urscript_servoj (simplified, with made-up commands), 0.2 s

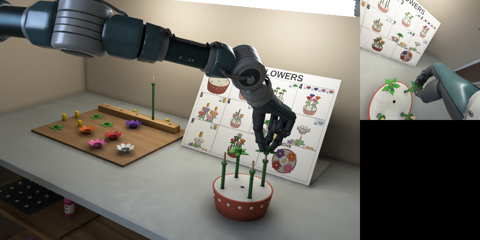R joints 79 104 -101 46 128 -43 -34, 227 -840 163, 0 0 -100, 79 -61 0, 7, tips 15 35 124, 24 55 125, 6 59 125, -10 43 56, -22 42 51. Torso joints 753. Base. Camera -699 -898 543, 90 26 -34, 29 -96 3
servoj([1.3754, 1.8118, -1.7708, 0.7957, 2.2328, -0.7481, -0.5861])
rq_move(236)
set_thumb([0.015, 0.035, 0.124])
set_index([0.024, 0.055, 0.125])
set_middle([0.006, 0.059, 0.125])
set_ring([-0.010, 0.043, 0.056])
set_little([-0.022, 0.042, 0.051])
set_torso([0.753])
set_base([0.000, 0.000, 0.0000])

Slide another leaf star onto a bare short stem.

servoj([1.3883, 1.8038, -1.8011, 0.7840, 2.2565, -0.7398, -0.6022])
rq_move(255)
set_thumb([0.017, 0.043, 0.121])
set_index([0.022, 0.050, 0.123])
set_middle([0.006, 0.057, 0.123])
set_ring([-0.010, 0.043, 0.057])
